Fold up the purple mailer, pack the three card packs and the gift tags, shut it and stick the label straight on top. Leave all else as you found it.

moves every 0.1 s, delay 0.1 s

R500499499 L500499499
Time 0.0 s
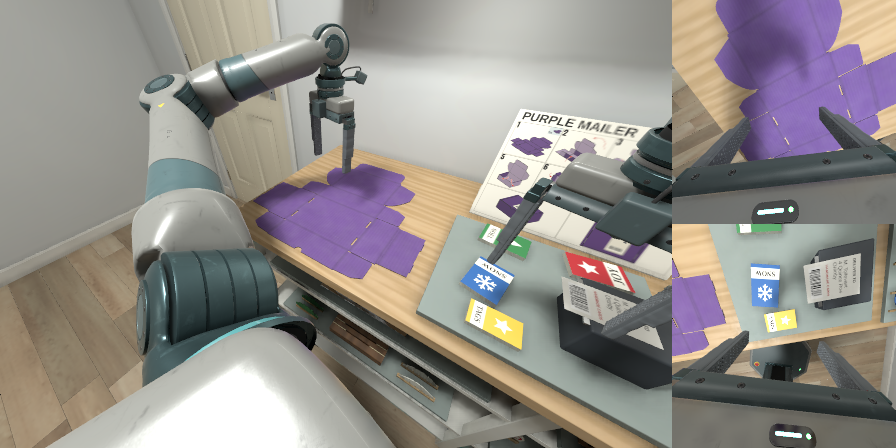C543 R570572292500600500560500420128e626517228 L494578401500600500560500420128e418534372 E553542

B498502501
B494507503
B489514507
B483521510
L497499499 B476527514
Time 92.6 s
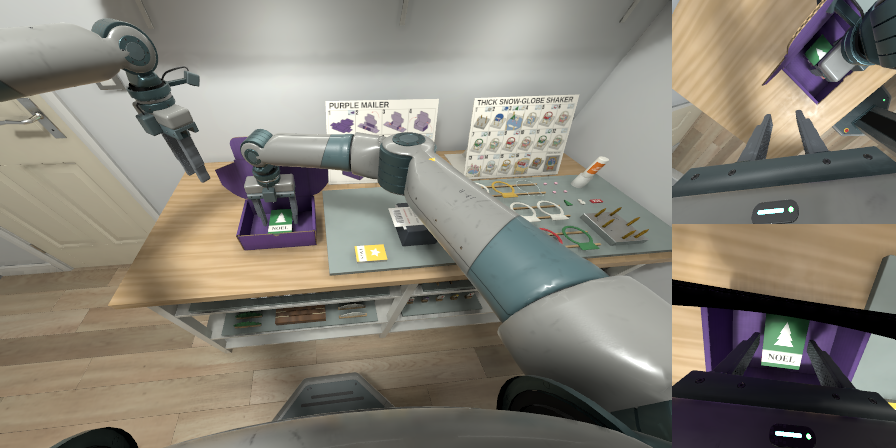C549 R452638372500600500600500509089e532562342 L408592369500600500584500446044e361524297 E494549

R518446494500500500503
R537456489
R556473482499500500507
R576488474e580495507
R589495468499500500508e592496503
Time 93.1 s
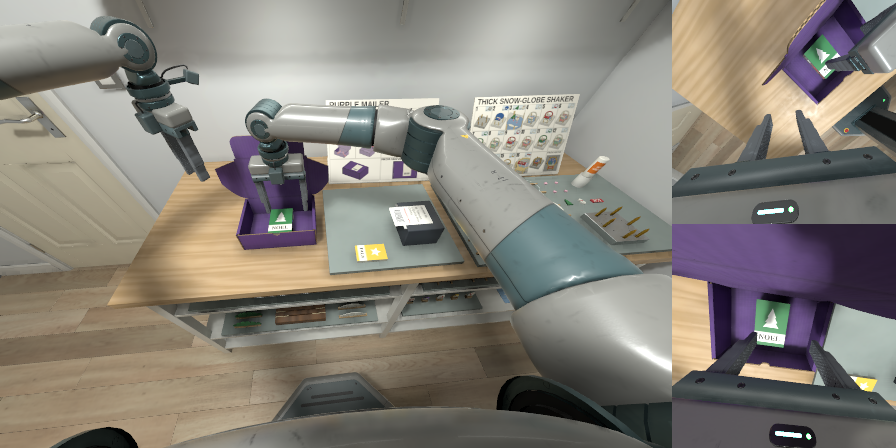C549 R466622367500600501600500509098e549553346 L408591369500600500584500446044e362523297 E494549

R595498464
R596500461499500500506
R593502458
R591505456
R584510457
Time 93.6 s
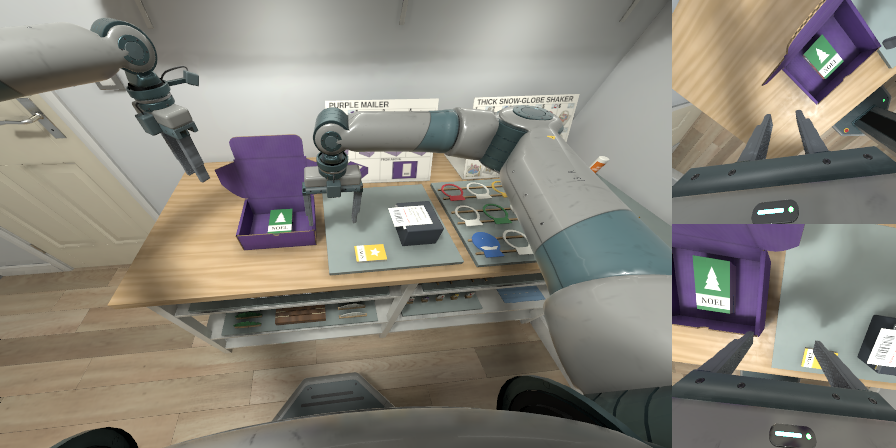C549 R502622353499600501600501509112e587553342 L408591369500600500584500446044e361524297 E494549

R575515461499499499500e571508472
R556524470e550513477
R537529480e531514484
R519524489
hold
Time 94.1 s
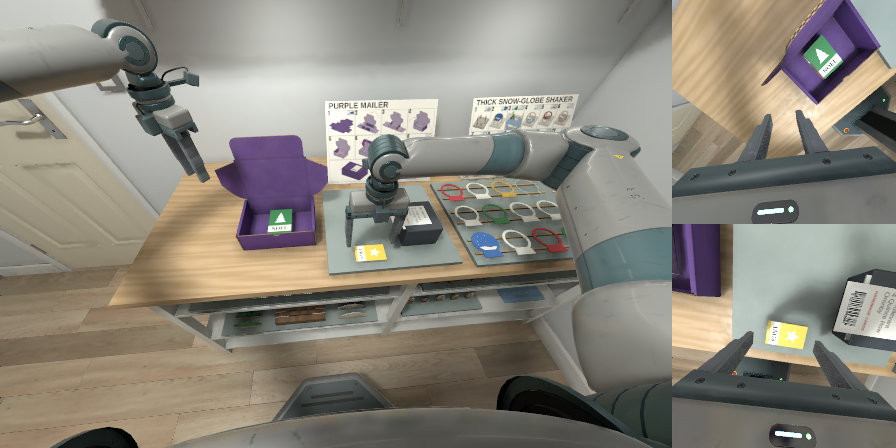C549 R523631342500600500600500510112e607558333 L408591369500600500584500446044e361524297 E494549

R502505498
hold
hold
hold
hold
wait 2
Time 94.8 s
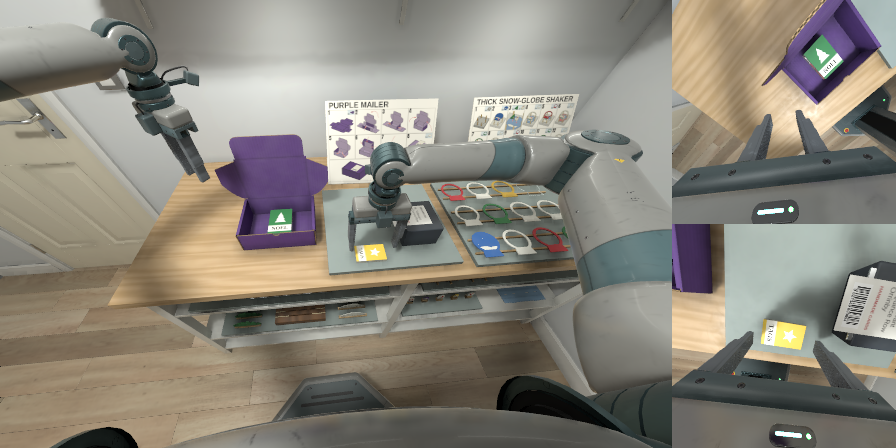C549 R523633342500600500600500510112e608558333 L408591369500600500584500446044e361524297 E494549

R500500499
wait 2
R498511500500501500500
R497522501
R497530501
R499529501500501500500
R500520500
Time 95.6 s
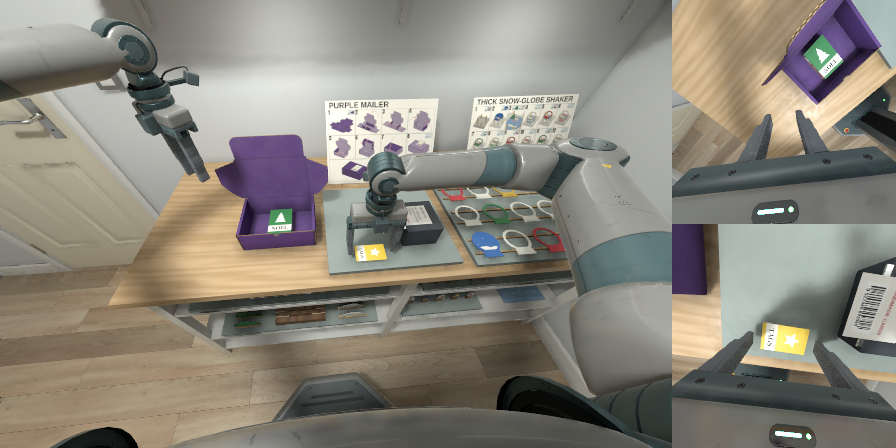C549 R523640343500600500600500509112e606563333 L408591369500600500584500446044e361524297 E494549

hold
R500503499
hold
hold
R500499499500500500475
hold
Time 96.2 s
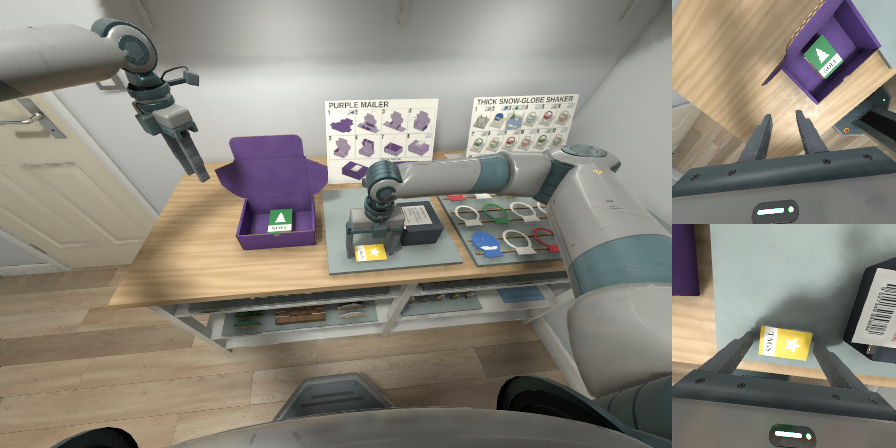C549 R522643343500600500600500508112e606565333 L408591369500600500584500446044e361524297 E494549

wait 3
R501499499500500500497
hold
R501499499500500500497
R501499500500500500497
R500499500501500500497
hold
R500499499
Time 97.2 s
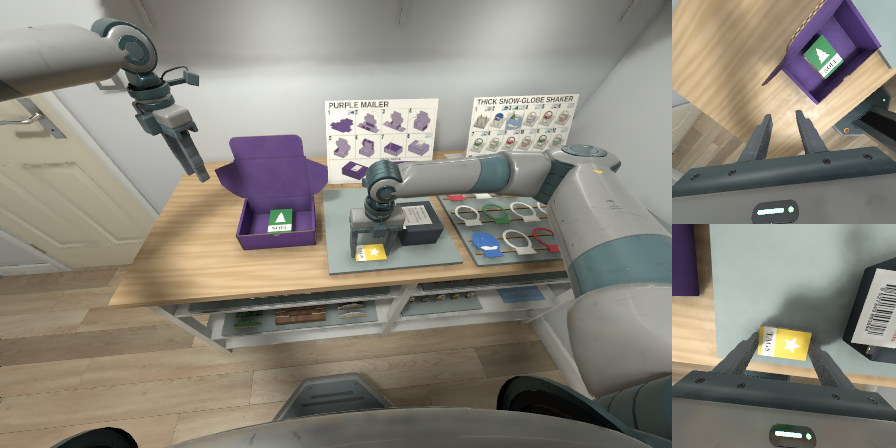C549 R523643343500600500600500508089e606565333 L408591369500600500584500446044e361524297 E494549

hold
R501497499
R501484499
R499468500
R489452504
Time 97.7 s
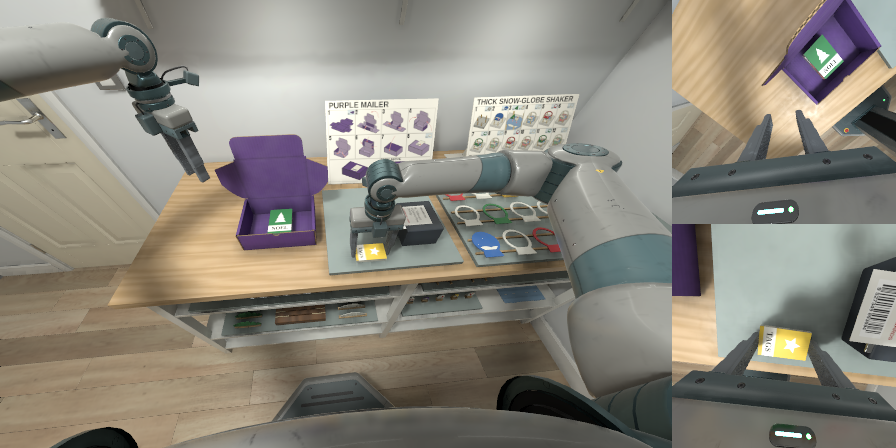C549 R523640343500600500600500508089e606563333 L408591369500600500584500446044e361524297 E494549

R476445510
R455452521e455472522 Le502500503
R436466532e435478527
R421481539
R413490542
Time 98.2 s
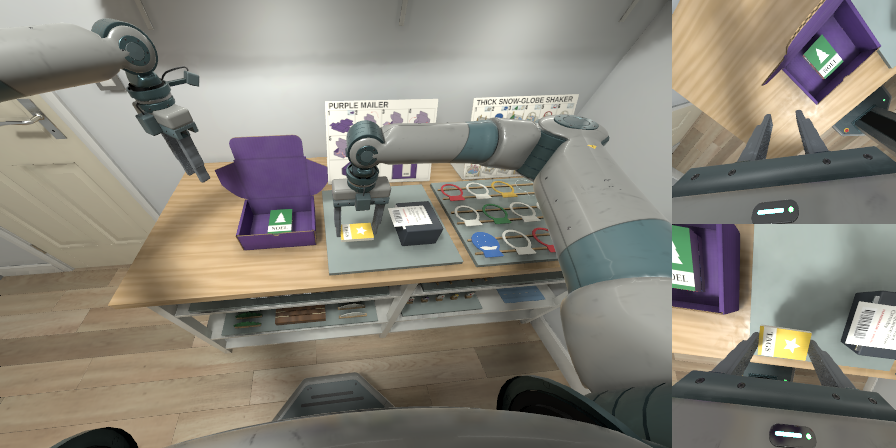C549 R505623352500600500600500508089e589553341 L408591369500600500584500446044e361524297 E494549

R410495541
R409497539
R410500536e404503505
R413503533501500501500e405503499 Le502498503
R422515525e414509493
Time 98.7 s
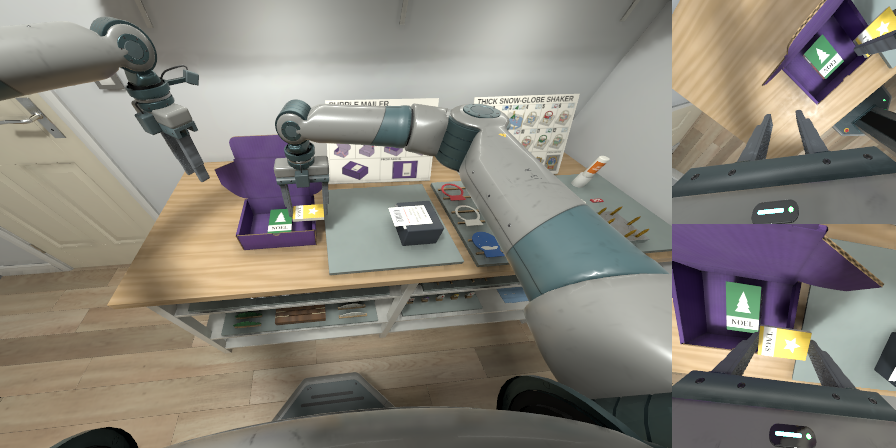C549 R470623367501600499600499508089e552554346 L408592369500600500584500446044e361524297 E494549

R434528517e426518489
R455537509e446524490
R474539504e467526492
R490532501e486522495
R498523500e495515497
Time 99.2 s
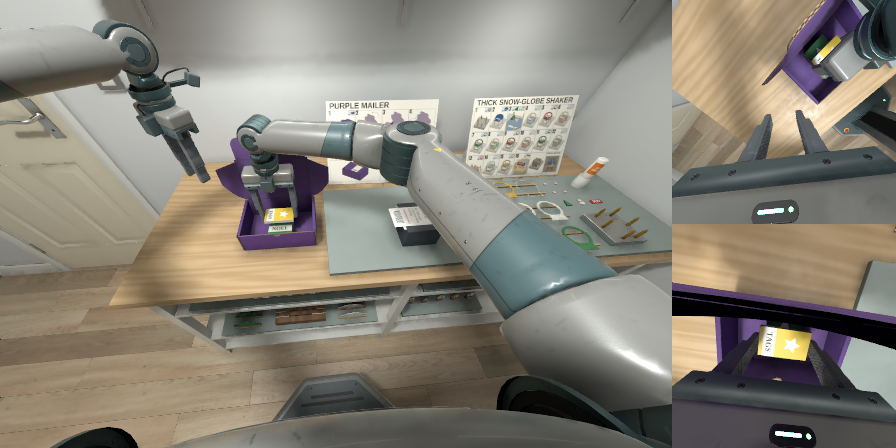C549 R452635372501600499600499508089e532561343 L408592369500600500584500446044e362523297 E494549

hold
R501505499501500501515
R501501499500500500500
hold
hold
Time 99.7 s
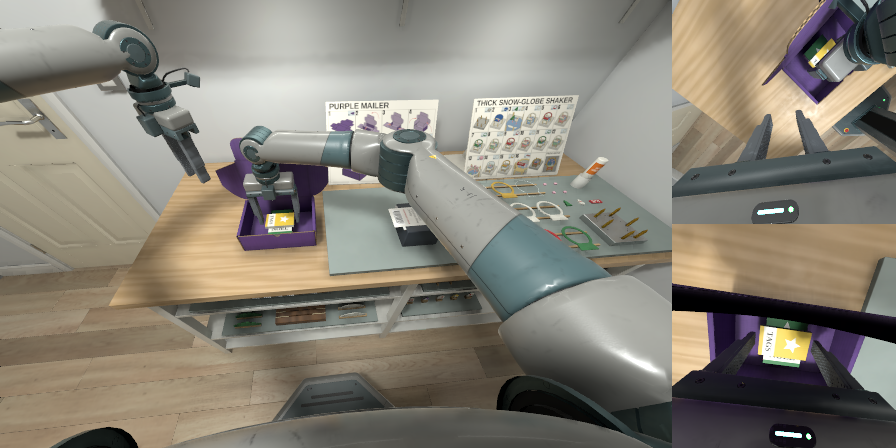C549 R452639372500600500600500508104e532563342 L408592369500600500584500446044e361524297 E494549

hold
hold
hold
hold
R502499499
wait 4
R502482498 L503498501500504500500
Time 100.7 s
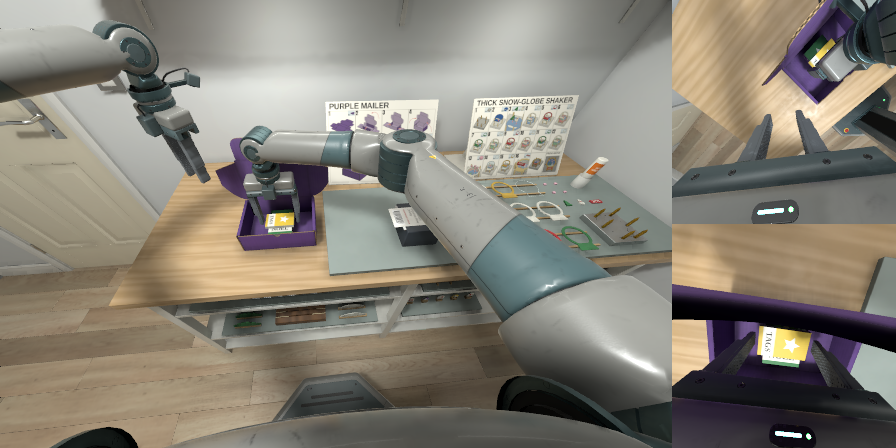C549 R452639372500600500600500508104e532563342 L408592369500600500584500446044e361524297 E494549

R505465498501499501500 L506497502500508500500
R512448498502495502500 L508496504500512500500
R524444498503489504489 L509495505500514500500
R548449499505480506500e565474510 L510495507500517500500e508502508
R569458500506471509475e592481508 L511495510500520500500
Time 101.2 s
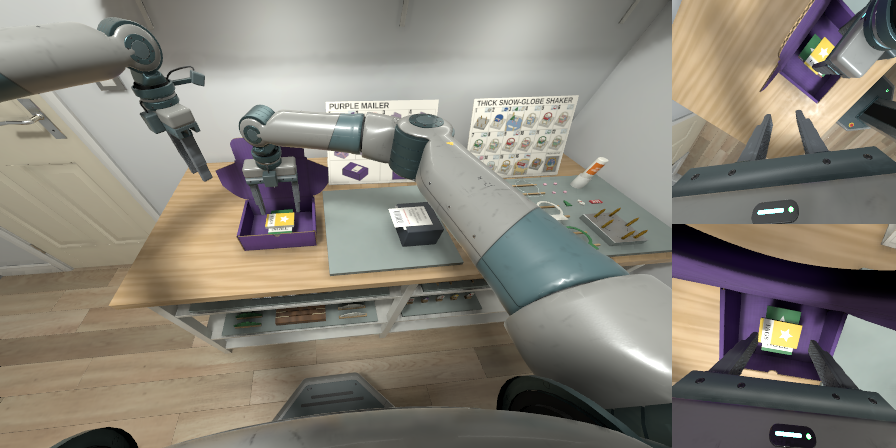C549 R456624371498600502599502515093e537556344 L410591370501600500577499436044e363524299 E494549

R580466503508465510500e606488501 L511495512500522500500
R579471506508462512481e606497494 L511494513500523500500
R567473509509460512500e593500488 L510495514500523500500
R553471512509459513500 L508495515500523500500
R542471513510457513500 L507497515500523500500
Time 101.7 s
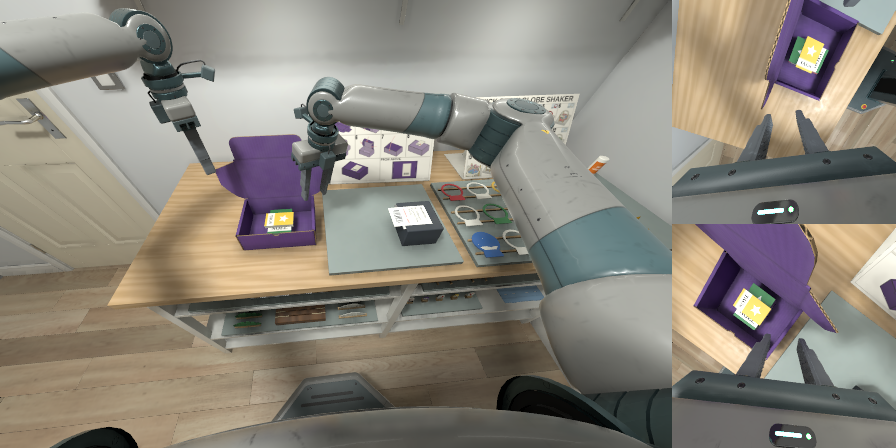C549 R485609374478597508576512564050e581550343 L413589376501600499552499415044e368524304 E494549

R536472515510457513497 L507498516500523500500
R531475518511457513500 L507498517500523500500
R526479521511457513500 L507498518500522500503
R518486527511458513500 L505499516500520500500
R508493532510460513503 L504499514500517500503
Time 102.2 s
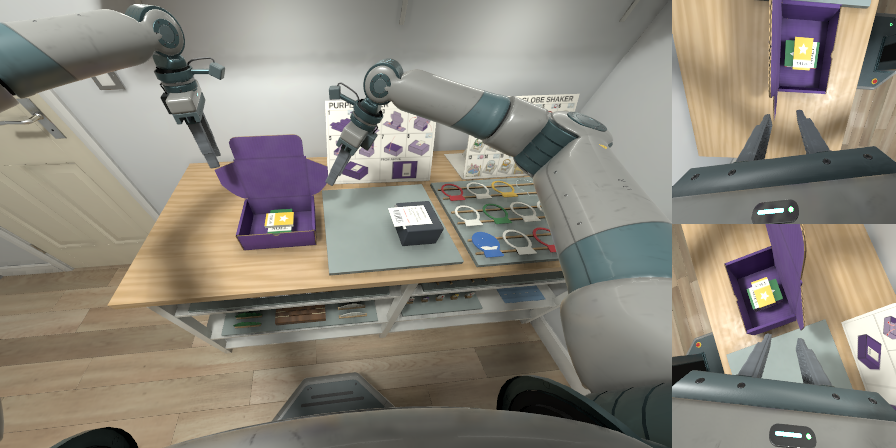C549 R497600382458591502526509596047e597555338 L416588383501600498524498403047e374525310 E494549

R494501534509466511500 L502499512500514500500
R484507532507474508500 L501499510500511500500e513500510
R483507522 L501499506
R489505512503493502500 L500499502501504500500
hold
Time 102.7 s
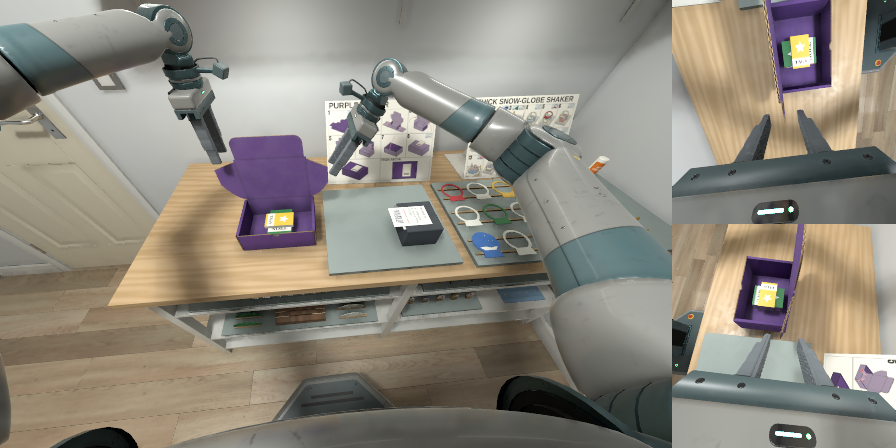C550 R493602393449586493492503600050e590560340 L417589387501600498509498400050e377526312 E494549

hold
L501498499
hold
R500499499500500500500
hold
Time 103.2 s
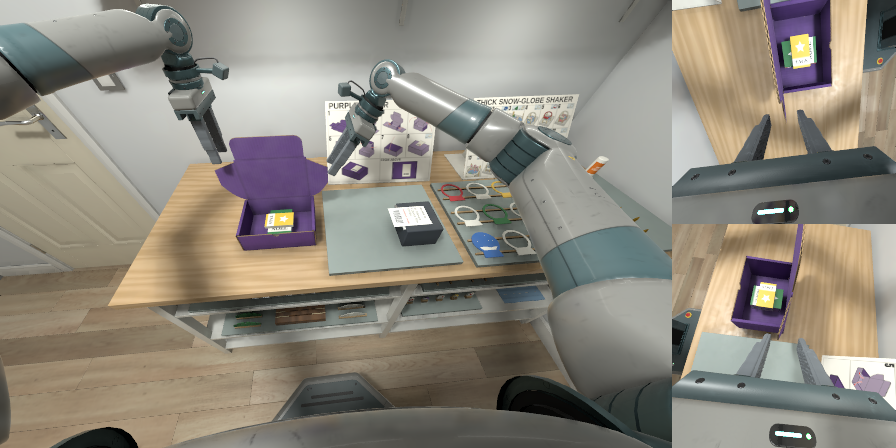C550 R493602393449586494492502600050e589560340 L417589387500600499509498400050e377526312 E494549

hold
hold
hold
hold
R499499499
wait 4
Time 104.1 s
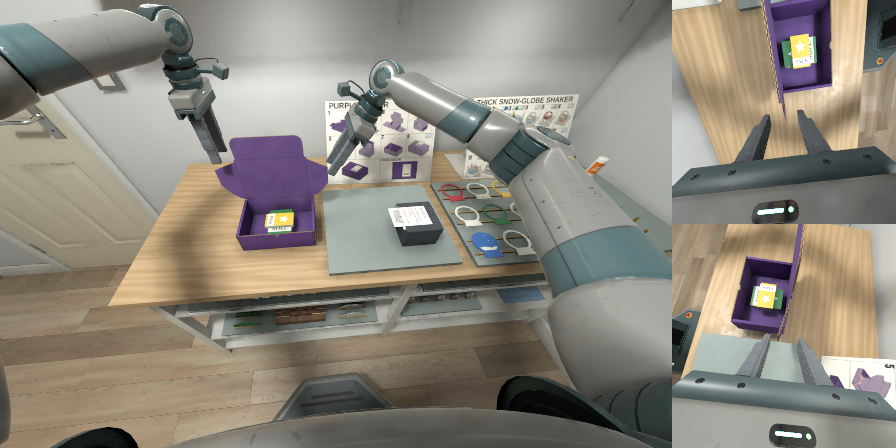C549 R493602393449586494492502600050e589560340 L417589387500600499509498400050e377526312 E494549

R491513494500509500500 L500514499
R482527490500517500496e504511498 L499529499500500500496
R477537489500520500500e502517498 L499540499
R478536491500517500486 L499540499500500500486
R484527495500511500500 L500530499
R489517497500506500480 L501520498500500500480
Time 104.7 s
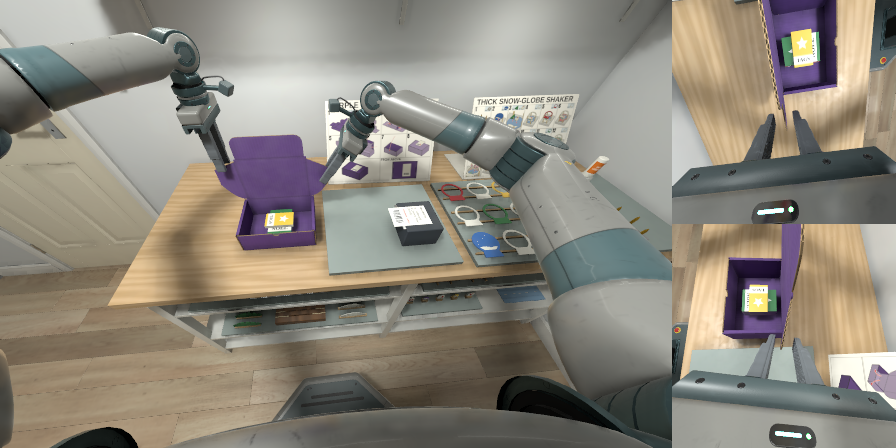C550 R486613391449586504511502599032e590565340 L416600387500600498509498400032e376532313 E494549

R495508498 L501510498
R498503498500501500488 L501504497500497500488
R500501497501505500500 L502501493501482500500e498497498
R499501495503510500500 L503500488503466500500
R498502490506520501500e514507494 L505501482506457500500
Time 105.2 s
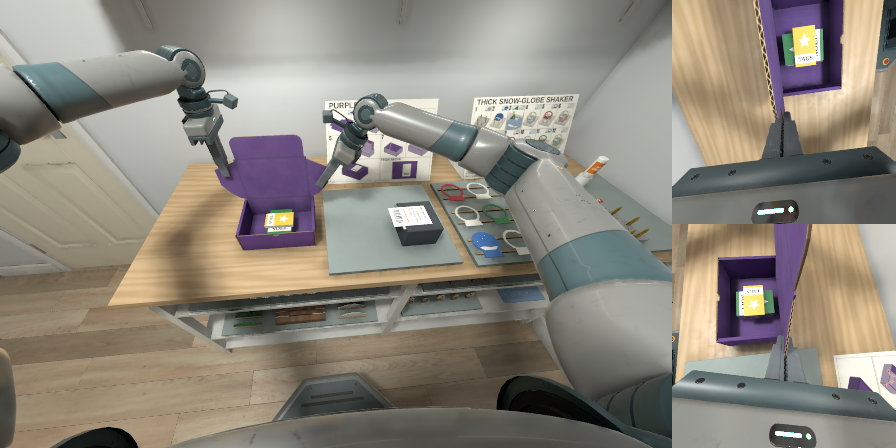C549 R484616391449586506515502599002e589566340 L416604387500600498513498401002e375533313 E494549

R497504485510529502500e512523492 L507503479510456499500
R496505482513536503500e505543490 L508504478513457498500
R493506481513542505500e486566489 L510505478514454496500
R490507482511549507500e465575491 L511505479513449494500
R487507484510553510500e446570494 L513506481512446491500
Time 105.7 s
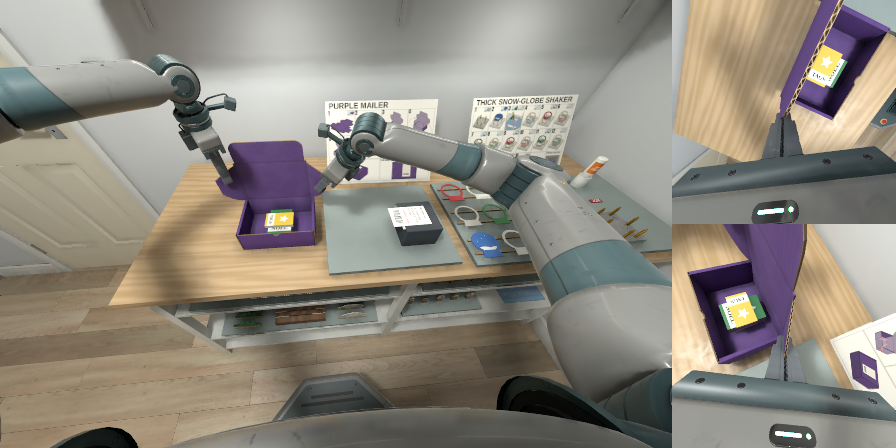C549 R483617385457580541556489582002e591582336 L419605379499599514570511429002e364530304 E494549

R485507486510555513500e433559496 L514507483512445489500
R484508487510554515500e426549495 L515507484513446487500
R484508488511550516500e426543492 L515508485514450486500
R487509489514543516500e435538488 L514509485517457486500
R492511490517528513500e460532486 L510512484520471490500
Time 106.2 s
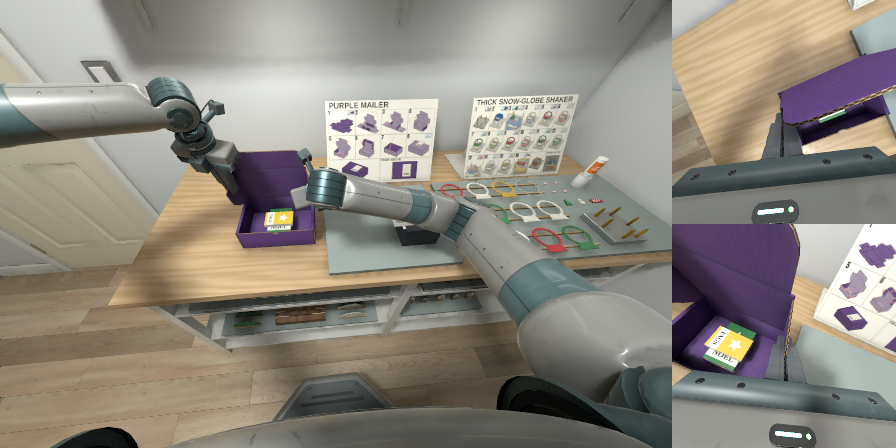C549 R478619381483567573596494528002e570599334 L424607373497596529599506488002e361530300 E494549

R497512491521513508500e486526486 L506514483522486495500
R501513492523502504500e506520488 L503516483523497501500
R503513494522498501500 L503516484522502503500
R503510495516498500500 L502511489516502503500
L502506493509501502516
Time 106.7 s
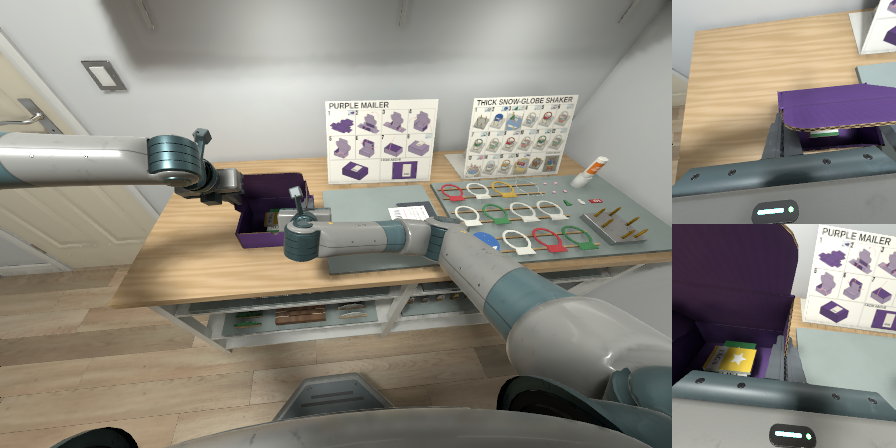C549 R476623378493539592600502506002e564611329 L426613367495580559599498511002e354539294 E494549

hold
R501501499500500500500
hold
L501496496
L502479483
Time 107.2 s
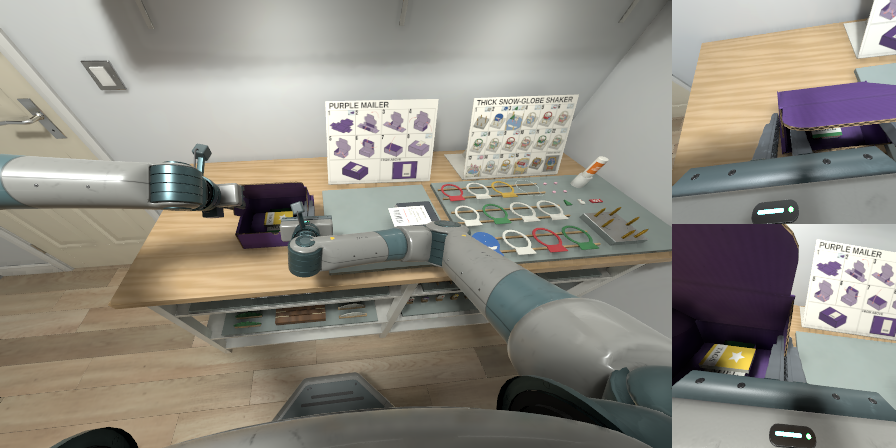C549 R476624377493534594600501507002e564611329 L426614366495577563599499510018e354540294 E494549

L501462470499498499500
L487455468497488494500
L472460476494476489508e485479474
L467467487491466484500e491481481
L475469496490462482507e499482493
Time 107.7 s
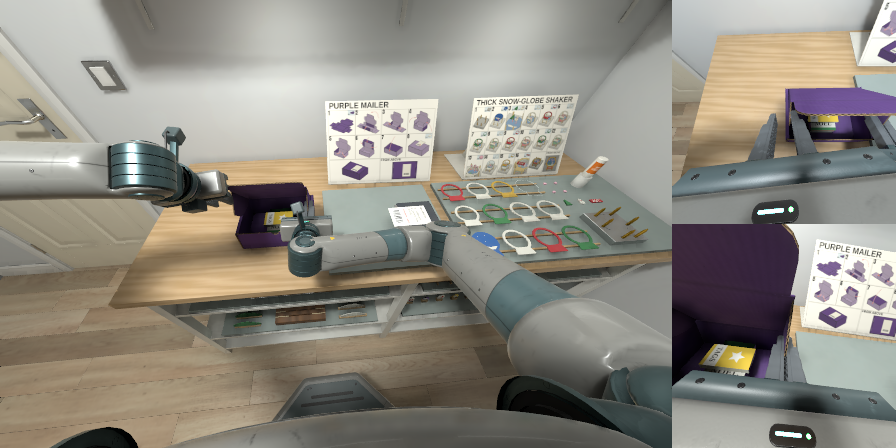C549 R476624377493534594600501507002e564611329 L422602357491580559597492524026e350535288 E494549

L489467504490460481500e509481507
R502501499 L500466511490460481508e517479517
L507466518490459481500e522479523
L512469522490459481508e526481527
L518474525491459481500e529485530
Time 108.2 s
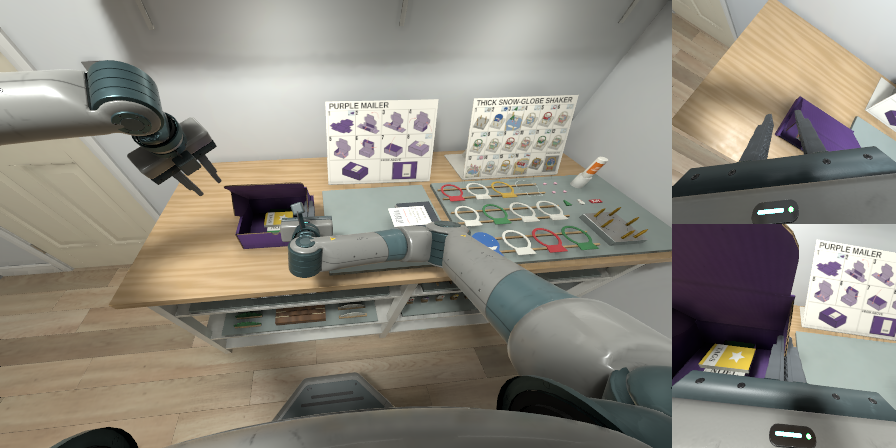C549 R476624377493534594600501507002e564611329 L418590361486590541565477572049e353527289 E494549

L525480526491460481508e532488532
L537485526491460481500
L548490522491461482509
L556501510492467484500
L558512497494474488504
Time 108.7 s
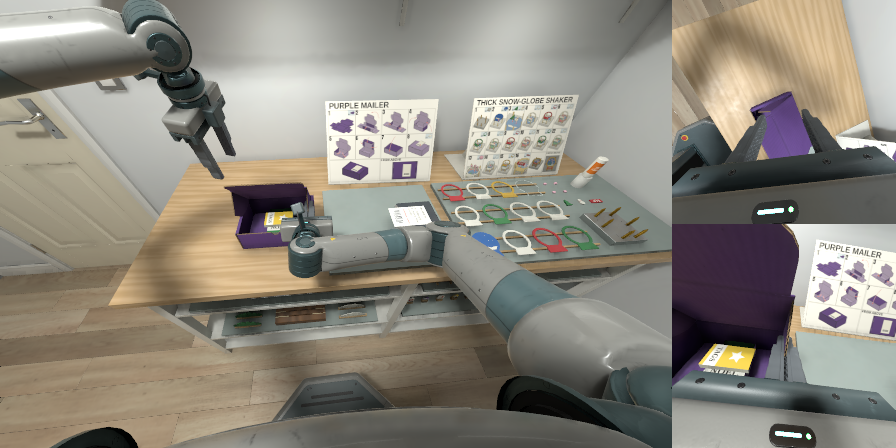C549 R476624377493534594600501507002e564611328 L432583371495598520507480598066e369522304 E494549

L544522484495484492500
L526528478495492496500
L511533478494497498500e501515506
L505537482492499498500
L503541491491500499500
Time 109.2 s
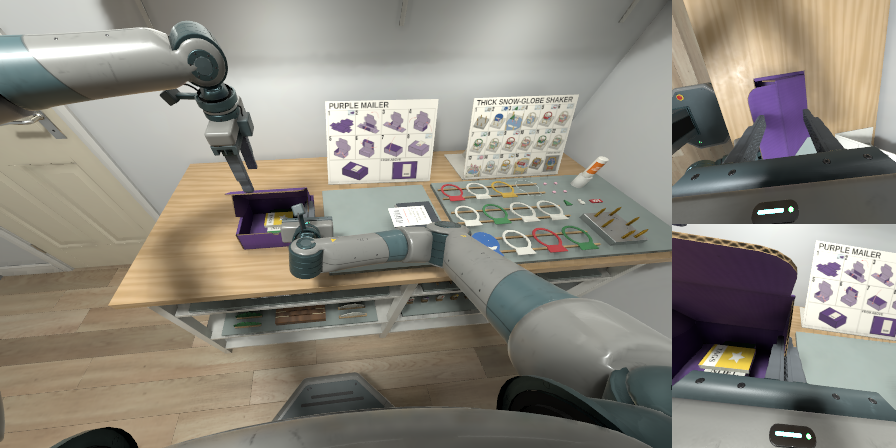C549 R476625377492532594600501507002e564612328 L443593364499599512491488599070e373526310 E494549

L502541499491500499504
L501538508491500499500
L500534512492500499490
L500530514494500499500
L500525513496500499500
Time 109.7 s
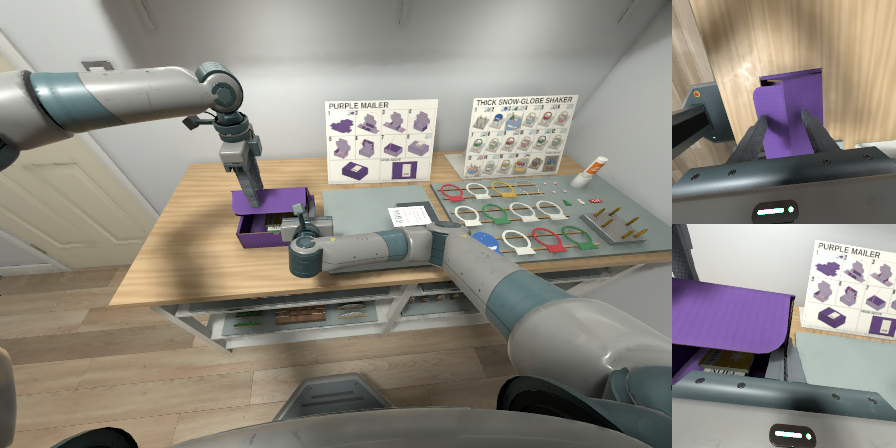C549 R477625377493533594600501507002e564611328 L443608366500600499491501600064e377535314 E494549

L500517508
hold
L499504502
hold
L499503501501500501497
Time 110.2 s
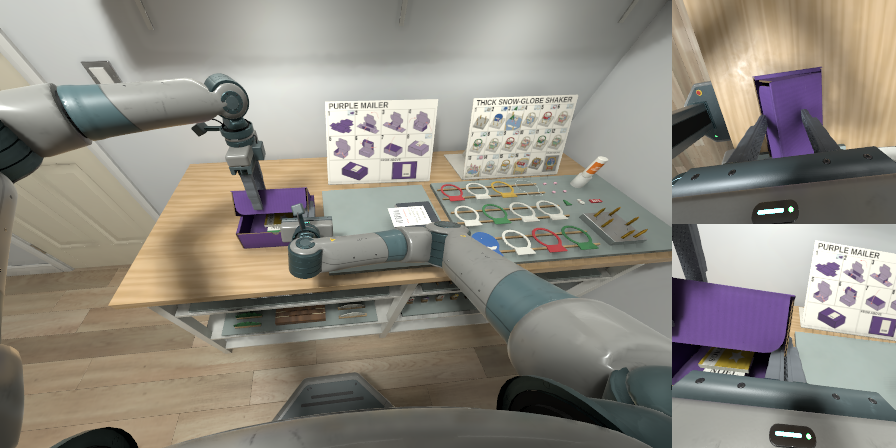C549 R476625377493533594600501507002e564612328 L443611368501600496491504600064e378537316 E494549

L499502500
hold
hold
hold
R500500499498499500514
hold
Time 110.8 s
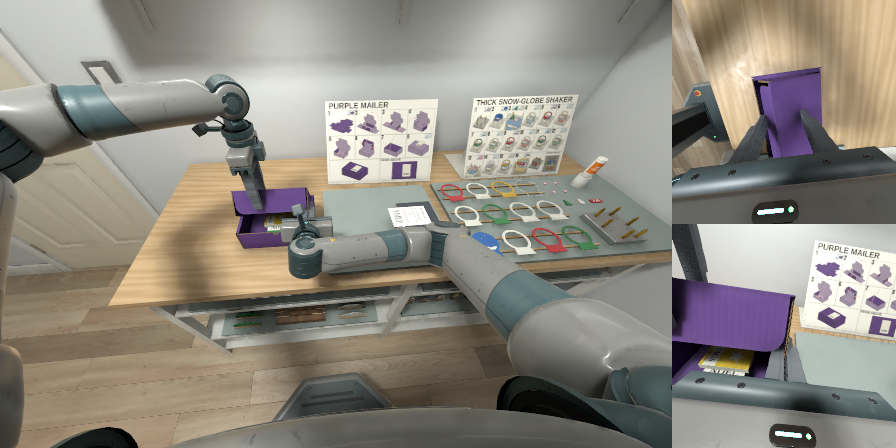C549 R476625377493533594600501507007e564612328 L443612368500600497491503600062e378537316 E494549

hold
hold
R501495490498497500500
R501488473494490499500
R503481455490484498500e522490504
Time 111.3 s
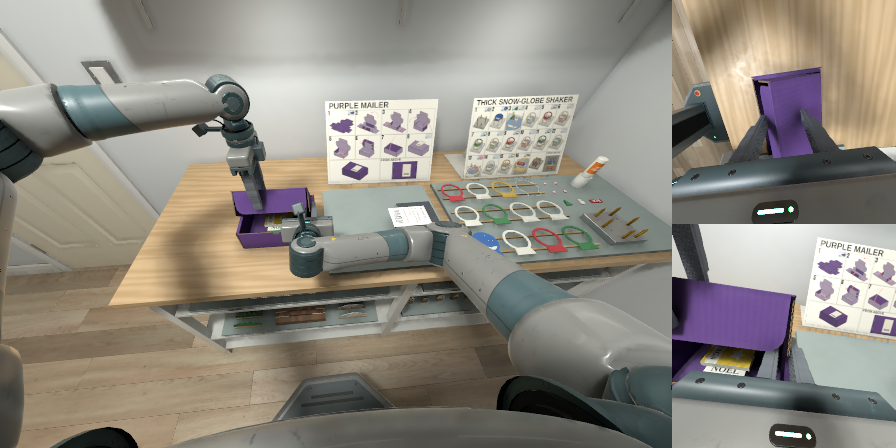C549 R476624375490536593599501510016e565611328 L443611368500600497491503600062e378537316 E494549

R508478445486480497500e530484506
R520477450483479496500e542477507 L499505500
R537480466482479494500e563468504 L498513501
R550480483480487490500e559458508 L497520501501500500507
R557479496478500483500e532441520 L498526500502500500500
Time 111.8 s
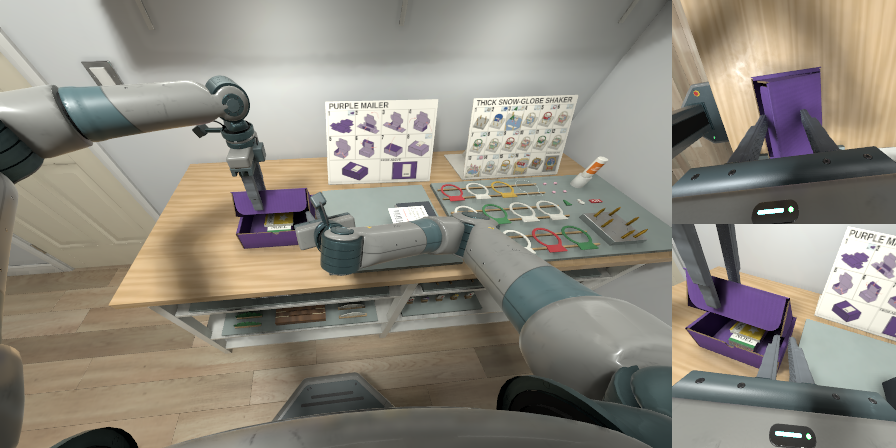C549 R485616359470556578593500536016e582602331 L443614369500600498491502600070e378539316 E494549

R556479502477511475505e502423532 L498526498505501500508
R554481504477517470500e485411535 L498525496507501500500
R555484505478520468507e484400531 L498522495508501501505
R559488506477522467500e488397523 L498520494506500501500
R566492507477523467505e491403514 L500516493504500501503
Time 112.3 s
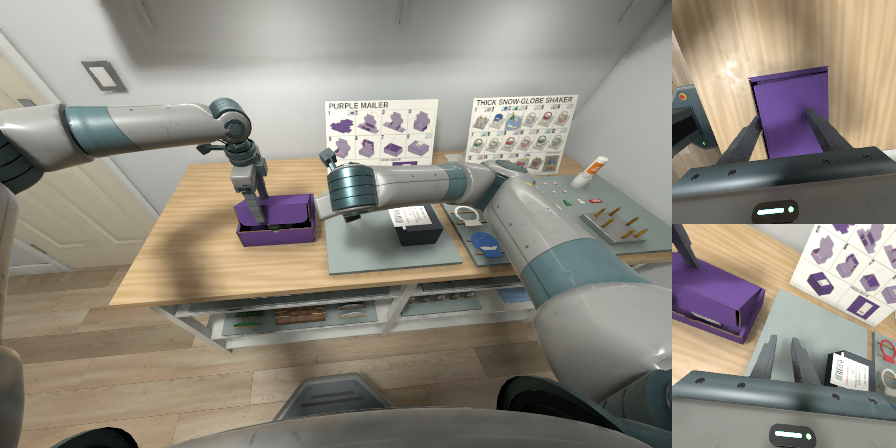C549 R504611360503579561594478524027e583577340 L443621368500600506491494599084e375542315 E494549

R573496507476524466500e494417506 L500514493501500500500e497507499
R574501507476524467503e492432502 L499511494499500500503e500503500
R567506506476523467500e479447502 L499508495
R552512504478521470504e467461503 L499505494497500500500
R531520502483516476500e459474504 L500504490
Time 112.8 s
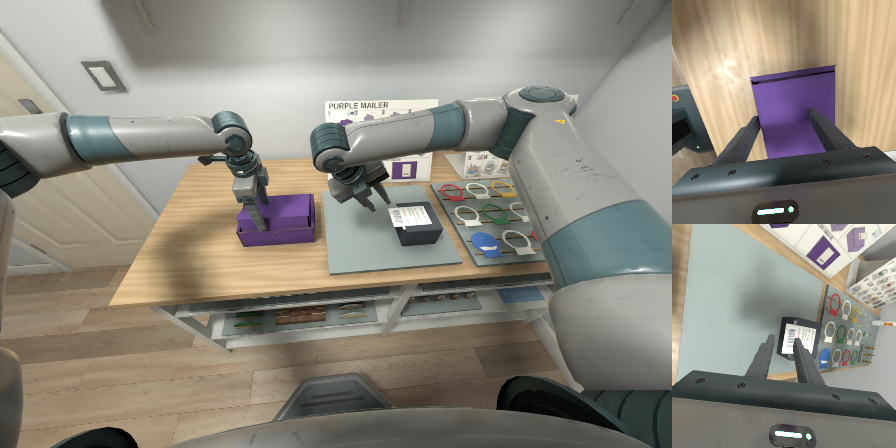C549 R533612363558578521579439509039e576542344 L443625366499600508491492599091e374543314 E494549

R515523500489511484500e462484503 L500505486497500500524
R505518499e474492502 L500507487
L500508492
L500512494
L500513497
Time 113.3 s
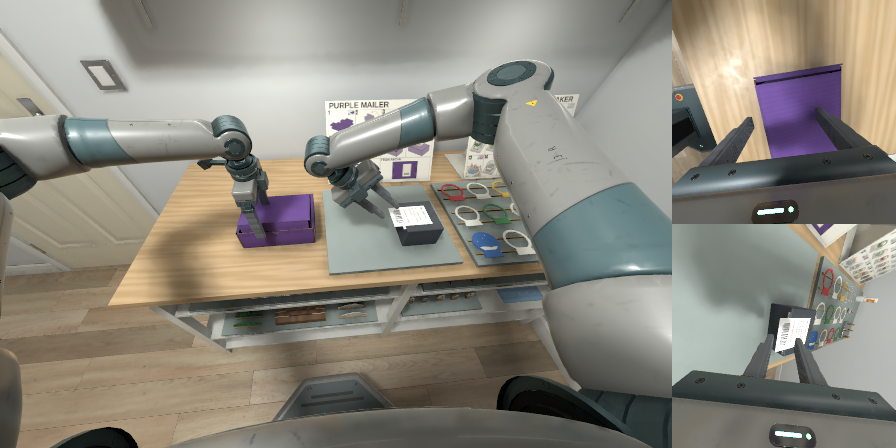C549 R537618363571570508570429508039e567537344 L443627362499600507491493599115e373543313 E494549

L500512498
L500510498
hold
L500498498
L498484497
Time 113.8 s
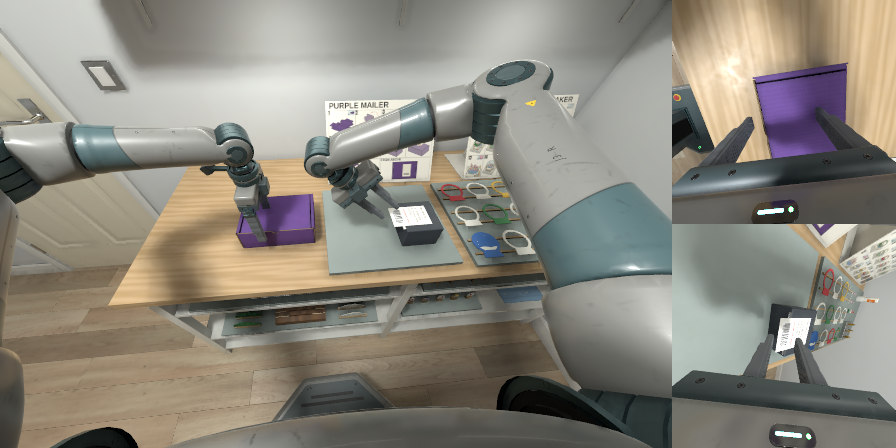C549 R536618363570571508570429508039e566537345 L443630362499600507491493599115e373545313 E494549

L493468499498501494500
L482453507499501481500
L475453515500502467472
L476467523501502457500
L483483530502501452460e459546458
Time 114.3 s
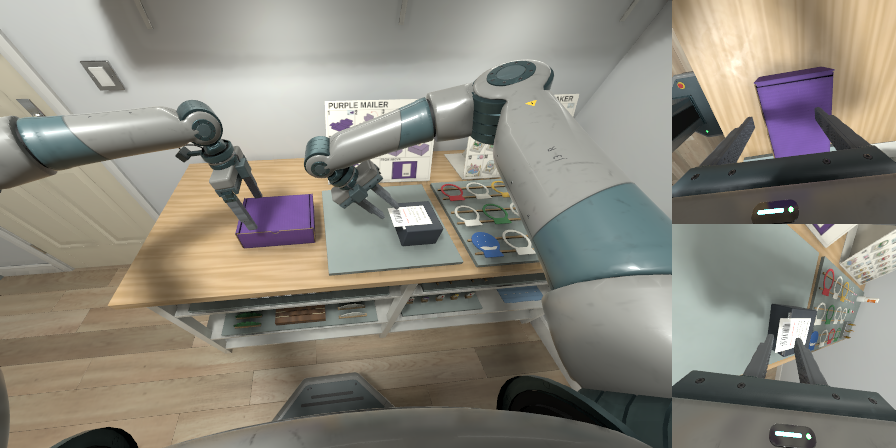C549 R536618363570571508570429508039e566537345 L437616365526597505491497600087e360546302 E494549

L493496538503501450465e477557473
L498501542503500453460e493558488
L502503539503500460460
L503503530503499471467
L503501518502499483500
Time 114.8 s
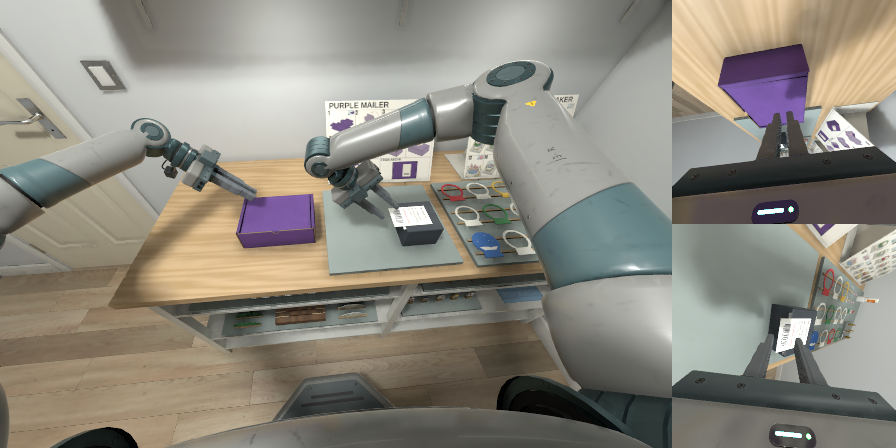C549 R537618363570571508570429508039e567537344 L436616380575566506492501600000e356566295 E494549

hold
hold
hold
hold
hold
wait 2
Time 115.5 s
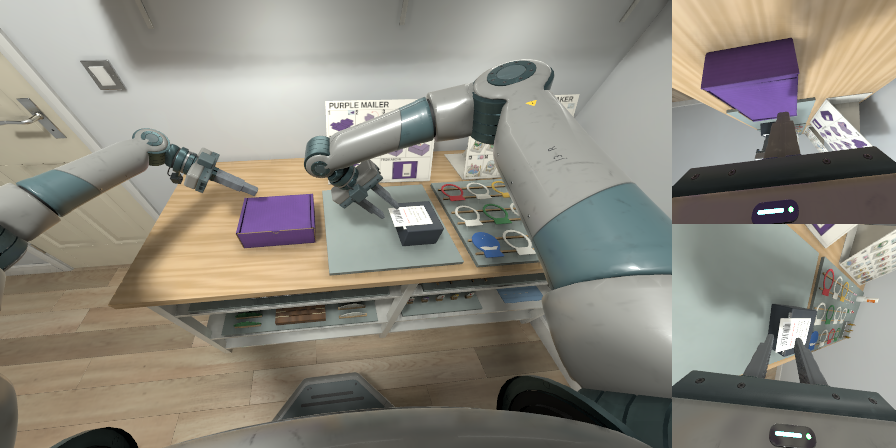C549 R537618363570571508570429508039e567537344 L436616382580560507491500600000e356569296 E494549

R502500499 L502499499
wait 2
R510510500e501495499 L502499499
R519519501e500491499
R525524501500501500500e502488498
R525523501500501500496e504495499
R520514501e507498499
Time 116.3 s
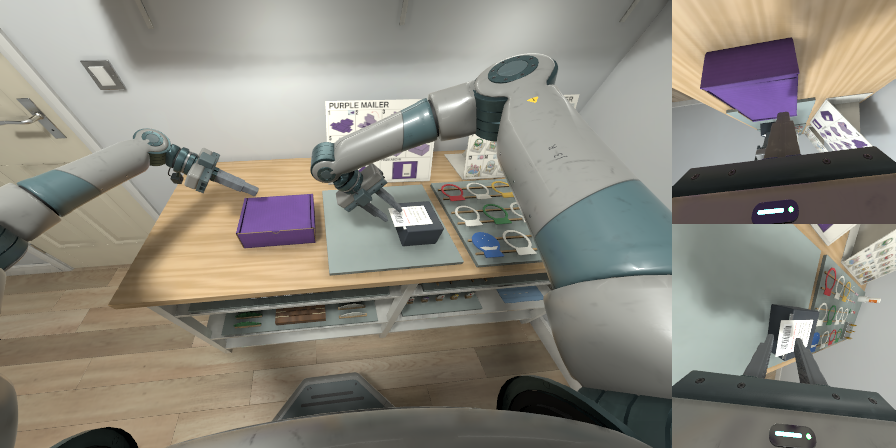C549 R541623364571570508570429508039e567535344 L436616382580560507491500600000e357569296 E494549

R514503501
R510491500
R507483499
R504480499
R500482499500500500479
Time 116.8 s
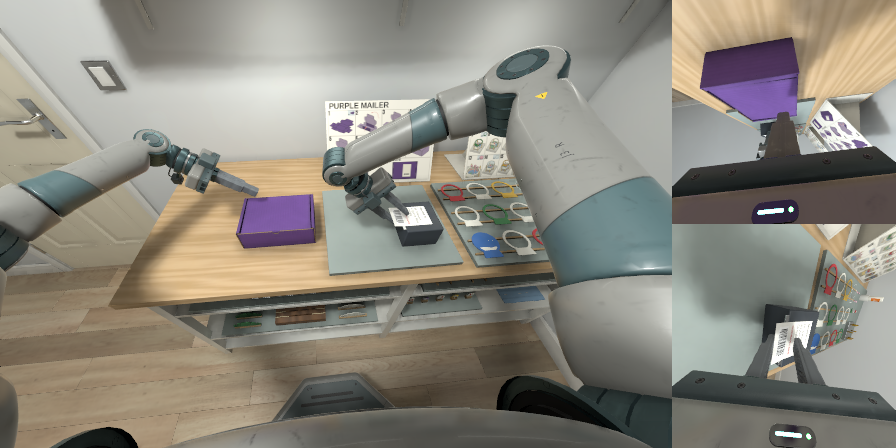C549 R547624364571571507570429508035e571532343 L436617382580560507491500600000e357569296 E494549

R497489499
R495497498
R496501498
hold
hold
